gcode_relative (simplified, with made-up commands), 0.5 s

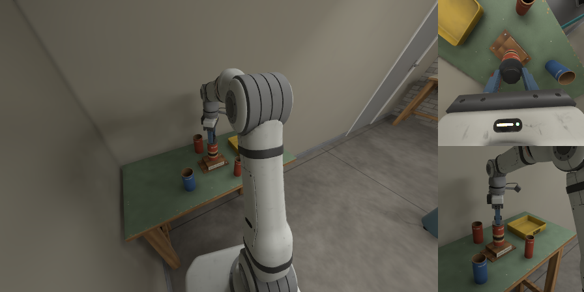R 592 34 187, 0 0 -100, -91 42 0, 47. Base. Camera 7 131 624, 75 -17 -64, -22 -97 0

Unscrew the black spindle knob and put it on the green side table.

G91 G1 X-0.1 Y-0.1 Z0.7 A-0.1 B-0.3 C30.8 S27.4
